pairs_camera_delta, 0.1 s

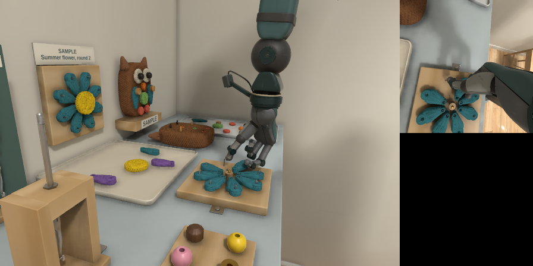R 96 73 549, -50 86 -13, 61 46 64, 0, tips 60 44 115, 21 42 63, 5 40 110. Base. Camera 259, 3 -96 -29

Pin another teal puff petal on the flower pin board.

position x=+8 y=-3 z=+2 grip=+1 thumb thumb_x=+2 thumb_y=+0 thumb_z=-1 index index_x=+0 index_y=-1 index_z=+1 middle middle_x=-1 middle_y=-1 middle_z=+0 | base forward=+0 left=+0 turn_left=+0.0
